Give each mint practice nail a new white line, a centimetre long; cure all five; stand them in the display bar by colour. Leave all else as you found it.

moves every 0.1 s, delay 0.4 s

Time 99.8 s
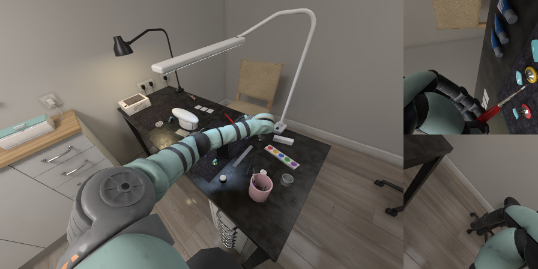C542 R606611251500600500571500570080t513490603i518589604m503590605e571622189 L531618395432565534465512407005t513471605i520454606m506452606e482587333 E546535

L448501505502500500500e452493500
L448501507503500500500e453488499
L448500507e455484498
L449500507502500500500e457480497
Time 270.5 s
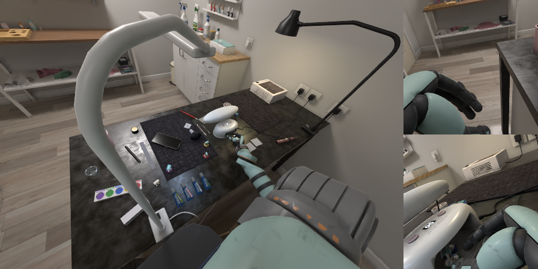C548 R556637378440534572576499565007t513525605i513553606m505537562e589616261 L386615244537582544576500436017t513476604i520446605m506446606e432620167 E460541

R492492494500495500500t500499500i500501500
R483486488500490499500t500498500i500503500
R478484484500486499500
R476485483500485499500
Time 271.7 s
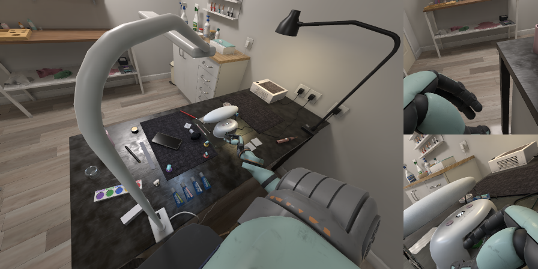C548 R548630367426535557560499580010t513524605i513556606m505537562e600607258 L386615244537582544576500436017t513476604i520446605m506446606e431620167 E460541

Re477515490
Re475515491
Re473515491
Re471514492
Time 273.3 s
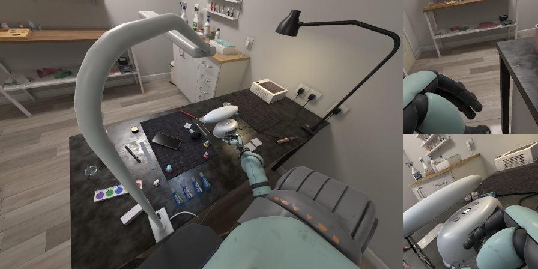C548 R544630364422536551554499584010t513524605i513556606m505537562e575621249 L386614244537582544576500436017t513476604i520446605m506446606e432620167 E460541

R470498480499482499500
R470499480499482499500
R470498480500482499500
R470498480500482499500
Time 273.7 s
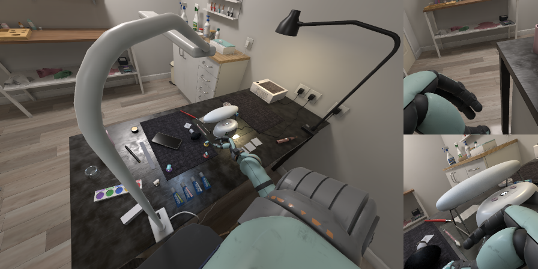C548 R531629355412537530531498595010t513524605i513556606m505537562e589615251 L386614244537582544576500436017t513476604i520446605m506446606e431620167 E460541

R469499480499482499500
R469499480499482499500
R470500480500482499500
R470501480500482499500
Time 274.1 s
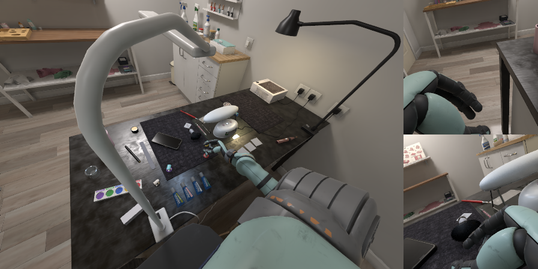C548 R517629346408539506506498600010t513524605i513556606m505537562e599608260 L386614244537582544576500436017t513476604i520446605m506446606e431620167 E460541

R471503481499483499500
R473505483499484499500
R479505486500488499500e494488536
R487504491500492499500e493497518
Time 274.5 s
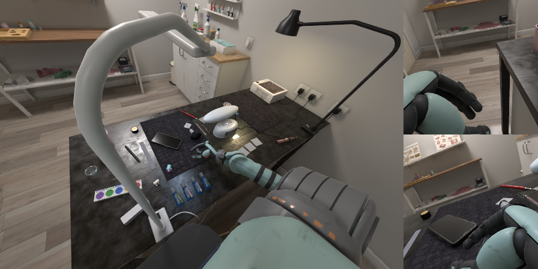C548 R505630337410541485483498598010t513524605i513556606m505537562e604602275 L386614244537582544576500436017t513476604i520446605m506446606e431620167 E460541

R494501494500495499500
R498499497
hold
hold
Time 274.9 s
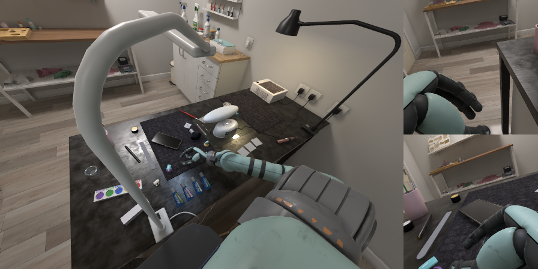C548 R493632329416542464460499592010t513524605i513556606m505537562e603596292 L386614244537582544576500436017t513476604i520446605m506446606e432620167 E460541

R493504497
R485508493
R482510491
R482509491
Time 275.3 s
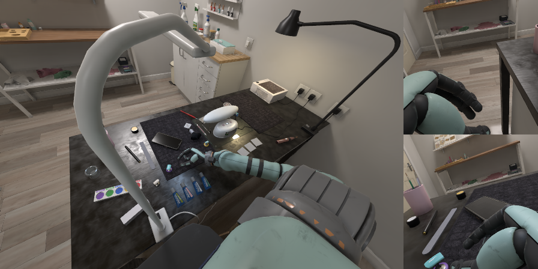C548 R492633328418542462458500591010t513524605i513556606m505537562e602596294 L386614244537582544577500436017t513476604i520446605m506446606e432620167 E460541

R485506492
R488503494
R492501495
R495499496
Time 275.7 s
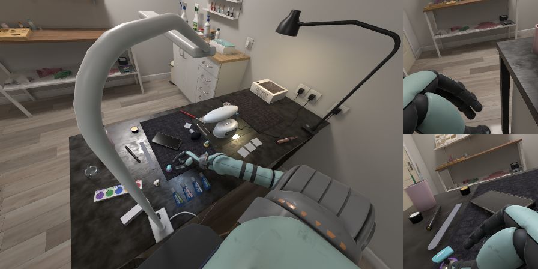C548 R486637326418542462457500590010t513524605i513556606m505537562e597604291 L386614244537582544576500436017t513476604i520446605m506446606e432620167 E460541

hold
hold
R500499499
hold
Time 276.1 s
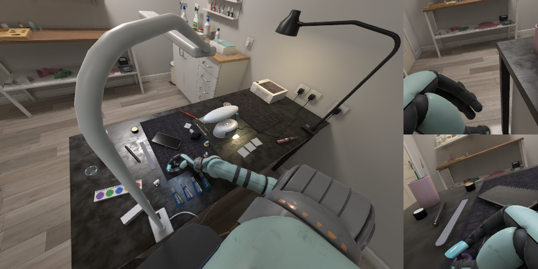C548 R481639323418542462457500591010t513524605i513556606m505537562e592610286 L386614244537582544576500436017t513476604i520446605m506446606e432620167 E460541

Rt500505500i500495500
Rt500507500i500493500
Rt500507500i501493500
Rt500506499i501492499
Rt500506499i501493499
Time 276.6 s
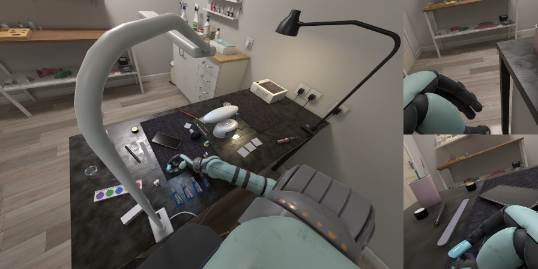C548 R480639323418542462458500591010t513524605i513556606m505537562e591611285 L386614244537582544576500436017t513476604i520446605m506446606e432620167 E460541

Rt500502499i500496499
Rt500504499m500500499
Rm500500498
Rm500500497
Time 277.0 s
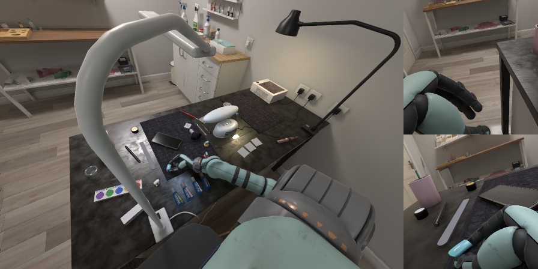C548 R480639323418542462458500591000t513530605i513548606m505537562e591611285 L386614244537582544576500436017t513476604i520446605m506446606e432620167 E460541

Ri501496499
hold
hold
Re505490515
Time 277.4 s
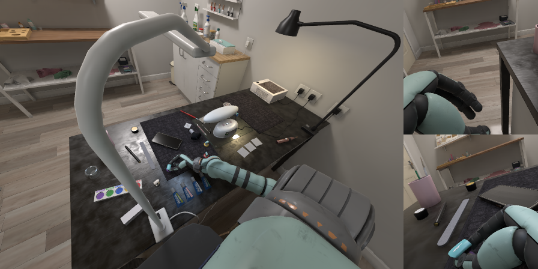C548 R480639323418542462458500591000t513531605i513547606m505537561e591611285 L386614244537582544576500436017t513476604i520446605m506446606e432620167 E460541

Re508483527
Re506484525
Re503487519
Re502489515
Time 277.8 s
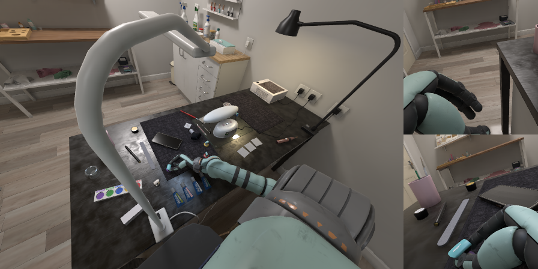C548 R480639323418542462458500591000t513531605i514547606m505537559e591611285 L386614244537582544576500436017t513476604i520446605m506446606e432620167 E460541

Re501491513
hold
Re500494510
hold
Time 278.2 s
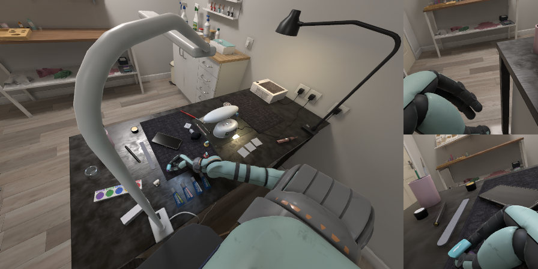C548 R480639323418542462458500591000t513531605i514547606m505537559e593604295 L386614244537582544576500436017t513476604i520446605m506446606e432620167 E460541

hold
hold
R501497500
R503489501500501500500
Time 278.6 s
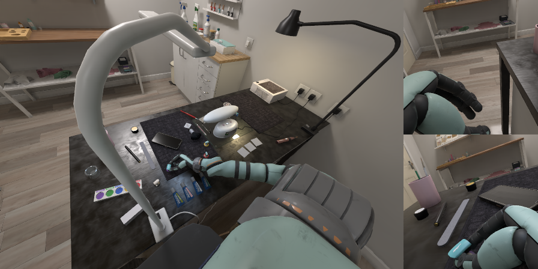C548 R480639323418543462457500591000t513531605i514547606m505537559e594601300 L386614244537582544576500436017t513476604i520446605m506446606e432620167 E460541

R507481503500504500500
R518478509500509501500
R528479515500514501500
R533484518500517501500
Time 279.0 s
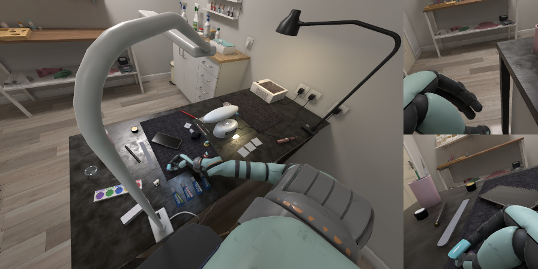C548 R481638323418542462458500591000t512531605i514547606m505537559e594600300 L386614244537582544576500436017t513476604i520446605m506446606e432620167 E460541

R534490519500518501500t502504499m500500499e513505460
R534494519500519501500e508507460
R534497519501519501500
R534499519501519500500
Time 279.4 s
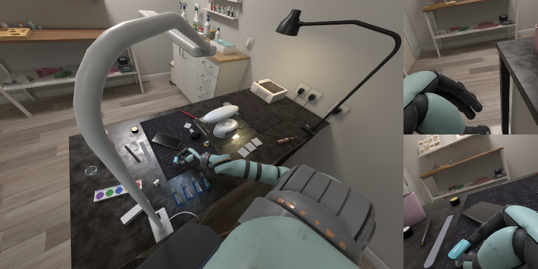C548 R489629329413542475473500596000t512531605i514547606m505537559e601599293 L386614244537582544576500436017t513476604i520446605m506446606e432620167 E460541

R533499519500519500500
R534499519500519501500
R534500519501519501500
R533500519501519501500
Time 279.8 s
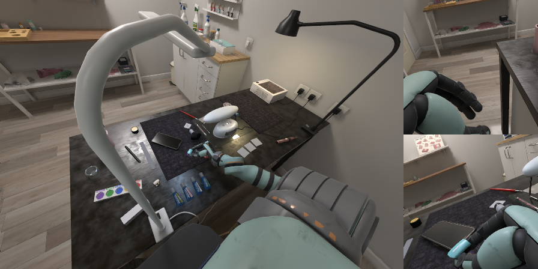C548 R504628338409541500500499600000t513531605i514547606m505537558e605601277 L386615244537582544577500436017t513476604i520446605m506446606e432620167 E460541

R533500519500519500500e484513477
R533499519500519500500e482513481
R533499519500519501500e479515483
R533500519501519501500e476516487
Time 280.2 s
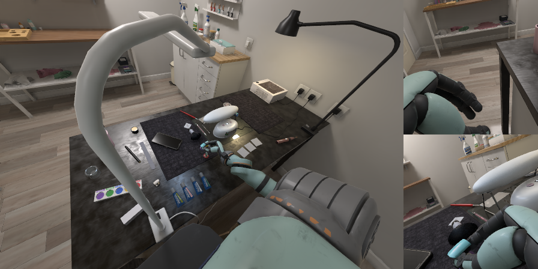C548 R519628348412541525527499596000t513531605i514547606m505537558e602606263 L386615244537582544576500436017t513476604i520446605m506446606e431620167 E460541

R533500519501519500500
R532500520500519500500
R532501520500519500500
R532504520500519500500e477512505
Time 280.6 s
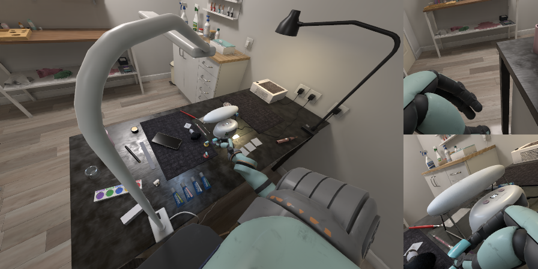C548 R534628357422540548552500585000t513531605i514547606m505537558e595611254 L386614244537582544576500436017t513476604i520446605m506446606e431620167 E460541

R532507519500519500500e485509510
R530511518501518501500e484509511
R526514517500516501500e479511511
R519513513500512500500e478509509
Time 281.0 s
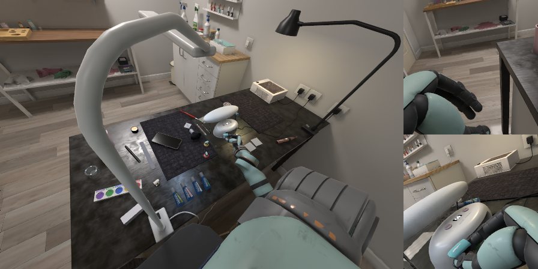C548 R548628367438540567573500568000t513531605i514547606m505537558e585617252 L386614244537582544576500436017t513476604i520446605m506446606e431620167 E460541

R513510508500509500500e483507506
R507505503500505500500
hold
hold
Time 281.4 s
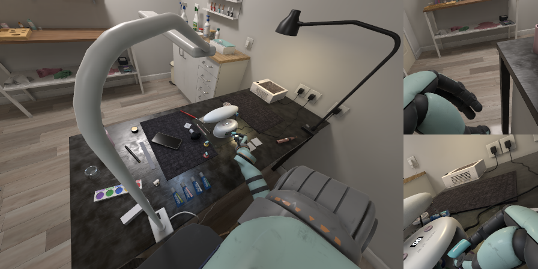C548 R561634375455539580587500548000t513531605i514547606m505537558e578621257 L386614244537582544576500436017t513476604i520446605m506446606e431620167 E460541

R498500505500501500500
R495502511
R493502514
R494500514
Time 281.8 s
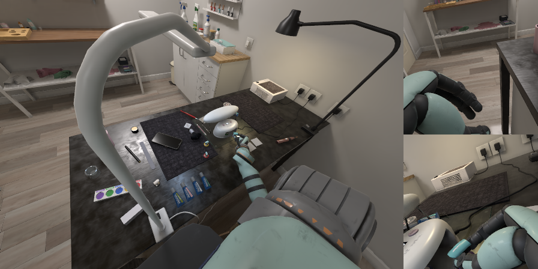C548 R564636377460539583590500543000t513531605i514547606m505537558e574622258 L386614244537582544576500436017t513476604i520446605m506446606e432620167 E460541

R495499511
R496499508
R498500506
R499500504
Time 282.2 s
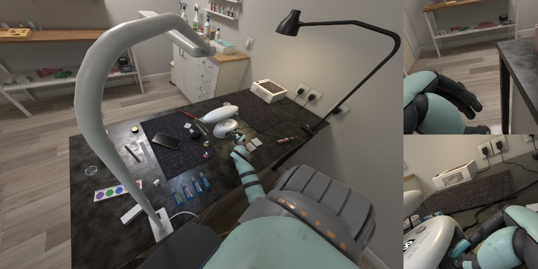C548 R562637382461539583591500542000t513531605i514547606m505537558e572624262 L386614244537582544576500436017t513476604i520446605m506446606e432620167 E460541

R499500501
hold
hold
hold
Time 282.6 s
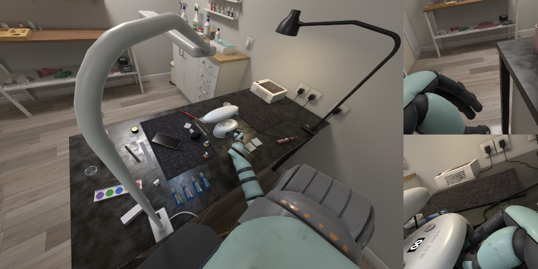C548 R560637386461539583591500542000t513531605i514547606m505537558e570624267 L386614244537582544576500436017t513476604i520446605m506446606e432620167 E460541

Rt500502499i500498499
Rt499500500i500499500
Rt500499500i500501500
Rt500498500i500502500
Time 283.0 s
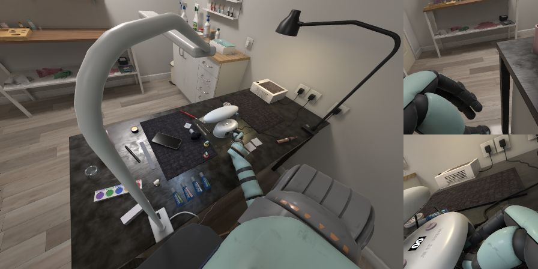C548 R560638386461539583591500542000t514531605i514547606m505537558e569624267 L386614244537582544576500436017t513476604i520446605m506446606e432620167 E460541

Rt500498500i500503500
Rt500497500i500503500
Rt500496500i499505500m500500502
hold
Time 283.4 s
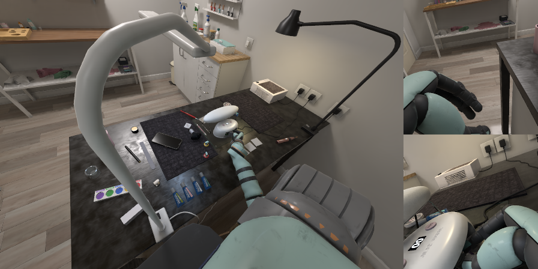C548 R560638386461539583591500542000t514530605i514548606m505537558e569624267 L386614244537582544576500436017t513476604i520446605m506446606e432620167 E460541

Rt499498500m500500502
Rm500500502
hold
hold
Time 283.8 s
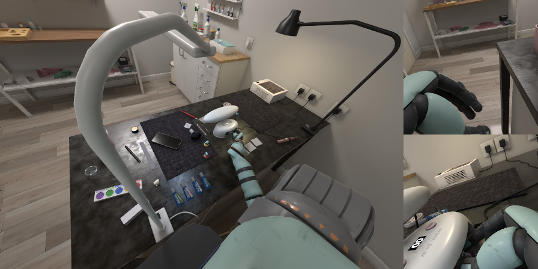C548 R560638386461539583591500542005t513526605i513552606m505537559e569624267 L386614244537582544576500436017t513476604i520446605m506446606e432620167 E460541

Rm500500501
hold
R503498495
R506497487
R509496482e510497483
R510495480e511496482
R507496484e507497486
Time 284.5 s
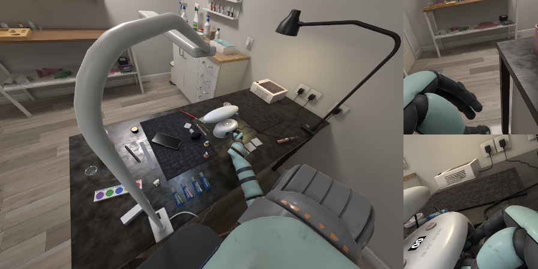C548 R560638386461539583591500542007t513525605i513554606m505537562e569624267 L386614244537582544576500436017t513476604i520446605m506446606e432620167 E460541

hold
R501499499
R501499500
hold
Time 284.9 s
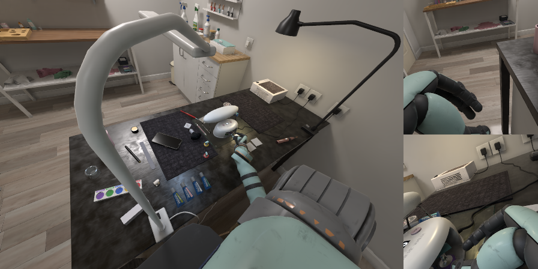C548 R563636378461539583591500542007t513525605i513554606m505537562e573623260 L386614244537582544576500436017t513476604i520446605m506446606e431620167 E460541

R500491501499500499500t500507500i501493500
R499478504496501498500
R498464509493501497500t500507499i501492499
R496454514490501496500t500507499i501493499e508496535
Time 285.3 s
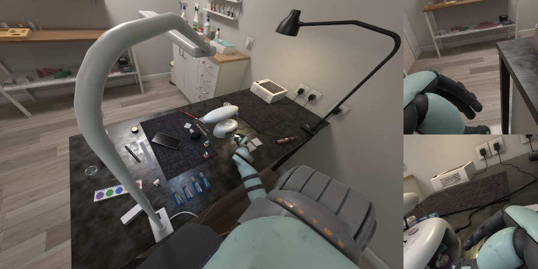C548 R564636377461539583591500542007t513525605i513554606m505537562e574623259 L386614244537582544576500436017t513476604i520446605m506446606e432620167 E460541

R494455517487501494500t500504499i500496499e501496546
R493465520485501493500t500503499i500496499m500500499
R493483521484501493500t500503499i500496499m500500498
R494503520484501493500m500500497
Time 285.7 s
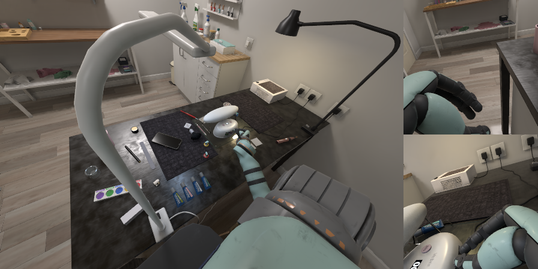C548 R563626380464547580591500541000t513532605i514546606m505537562e575622264 L386614244537582544576500436017t513476604i520446605m506446606e431620167 E460541

R494516517486501494500
R496519513491501496500t501504499i501496498m500500498e492496518
R498515508495501497500i501496499e498497509
R499510504
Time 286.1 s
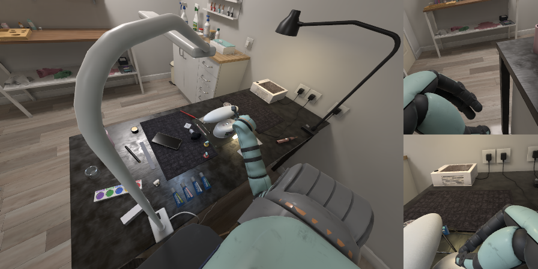C548 R560615389470567568592500540000t512534604i514544606m505537561e572621284 L386614244537582544577500436017t513476604i520446605m506446606e432620167 E460541

R499507502
R499505500
R500503499
R501503499
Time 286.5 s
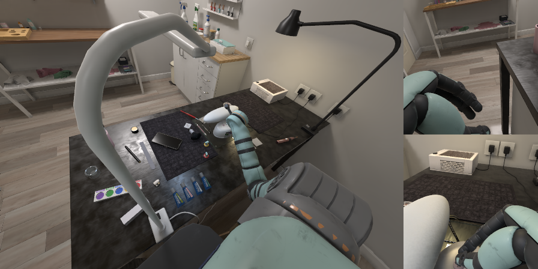C548 R558624394475577559592500539000t513534604i514544606m505537559e568619292 L386614244537582544576500436017t513476604i520446605m506446606e432620167 E460541

Rt500504499
R500503500
R500502501t498503499
R500500501i500497499
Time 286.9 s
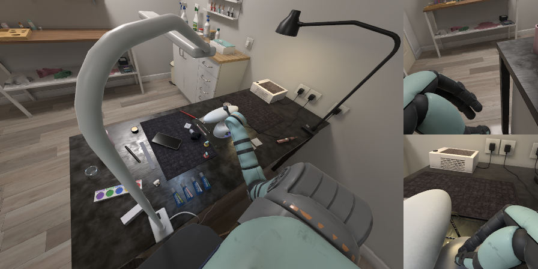C548 R558626395475577559592500539000t513534604i514543606m505537559e568619293 L386614244537582544576500436017t513476604i520446605m506446606e432620167 E460541

R501496501
R501492500
R502487496t500503499
R504485490
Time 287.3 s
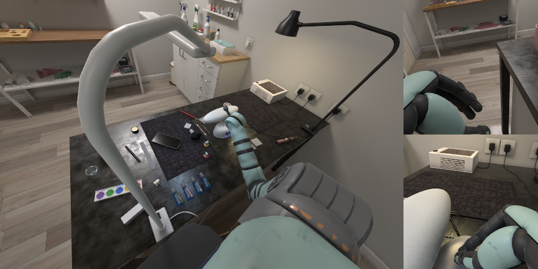C547 R558626395475577559592500539000t514535604i514543606m505537559e568619293 L386615244537582544577500436017t513476604i520446605m506446606e432620168 E460541

R507486483
R509489479e507503486
R507493483i501498499
R504497492
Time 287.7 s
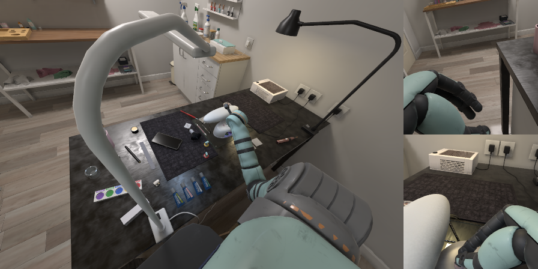C548 R559622393475577559592500539000t512534605i514543605m505537559e567619292 L386614244537582544576500436017t513476604i520446605m506446606e432620167 E460541

hold
Rt500503499i500500499
R500498499i500501500m500500501
hold
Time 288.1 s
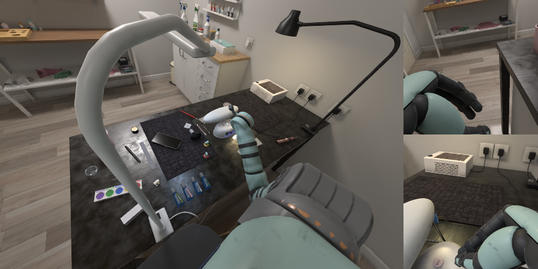C548 R561619387475577559592500539000t512533605i515542605m505537559e569620288 L386614244537582544576500436017t513476604i520446605m506446606e432620167 E460541

Rm500500502
hold
hold
hold
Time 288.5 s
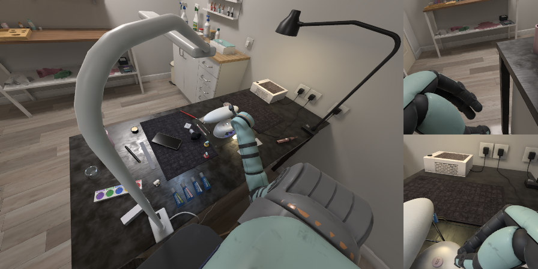C548 R562619386475577559592500539000t512533605i515542605m505537559e569621287 L386614244537582544576500436017t513476604i520446605m506446606e432620167 E460541

hold
hold
hold
hold
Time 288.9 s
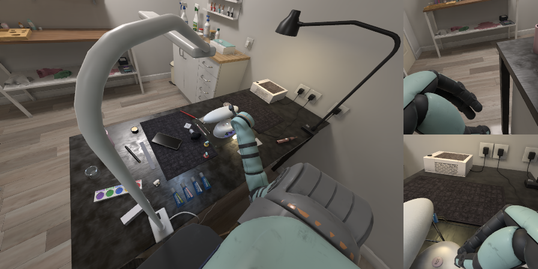C548 R561619386475577559592500539000t512533605i515542605m505537561e569621287 L386614244537582544576500436017t513476604i520446605m506446606e432620167 E460541

hold
hold
hold
hold
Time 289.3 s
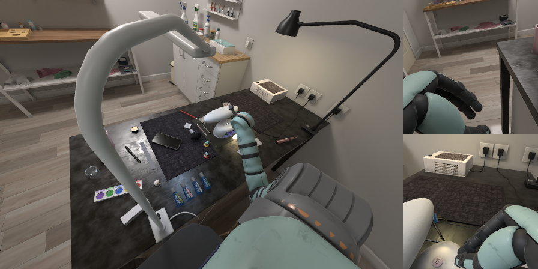C548 R561619386475577559592500539000t512533605i515542605m505537561e569621287 L386614244537582544576500436017t513476604i520446605m506446606e432620167 E460541

hold
hold
hold
hold
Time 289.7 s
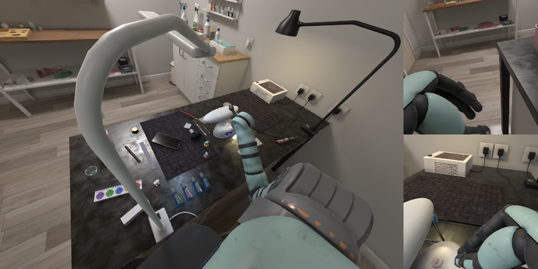C548 R561619386475577559592500539000t512533605i515542605m505537561e569621287 L386614244537582544576500436017t513476604i520446605m506446606e432620167 E460541

Rm500500499
hold
hold
hold
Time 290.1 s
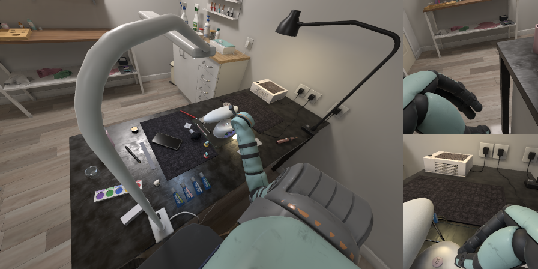C548 R561619386475577559592500539000t512533605i515542605m505537561e569621287 L386614244537582544576500436017t513476604i520446605m506446606e432620167 E460541

hold
hold
R503508494506499503500
R504518488513499506500t500499499i500504501m500500501
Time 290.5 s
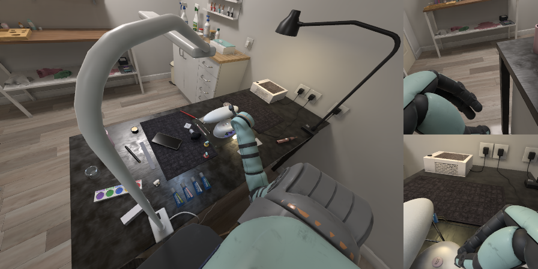C548 R561619386475577559592500539000t512533605i515542605m505537560e569621287 L386614244537582544576500436017t513476604i520446605m506446606e432620167 E460541

R505521485516499507500t500493499i499510501m500500502
R505521485516499507500t500490499i499514501m500500503e516500460
R504522485516498507500t500492500i498514501m500500502
R504522486515498507500i499507499
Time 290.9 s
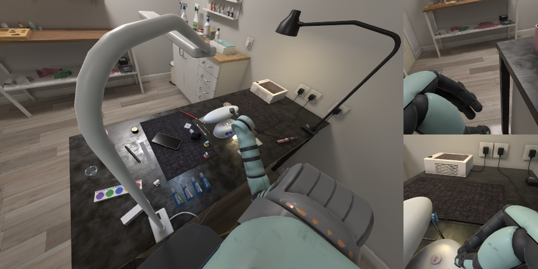C548 R562622385473572564592500539000t512533605i515542605m505537560e571621284 L386615244537582544576500436017t513476604i520446605m506446606e432620167 E460541

R504519487513499506500t500499501i499501499
R503514490511499505500
R502507494507499503500t500501500
hold
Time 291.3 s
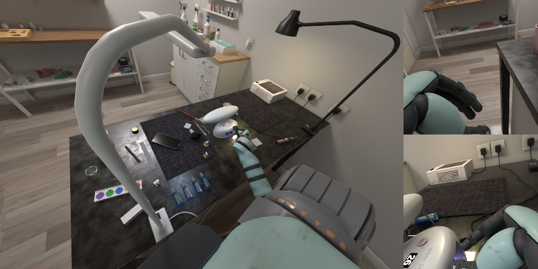C548 R563631379465552578591500541009t512524604i514555607m505537562e577621267 L386615244537582544576500436017t513476604i520446605m506446606e432620167 E460541

Rt500501500
R500499500
hold
hold
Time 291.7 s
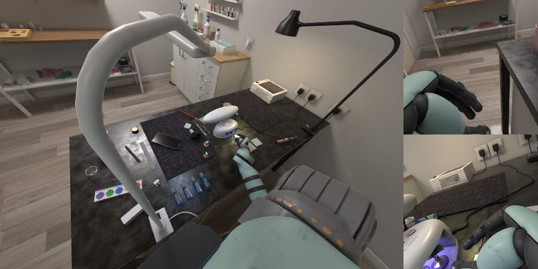C548 R564636376461539583591500542009t512524604i513555606m505537563e575622258 L386615244537582544576500436017t513476604i520446605m506446606e432620167 E460541

Rt500501500
hold
hold
hold
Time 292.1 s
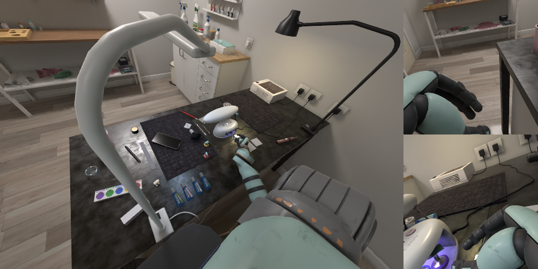C548 R564636376461539583591500542008t512525604i513555606m505537563e574622258 L386615244537582544576500436017t513476604i520446605m506446606e432620167 E460541

hold
hold
hold
hold
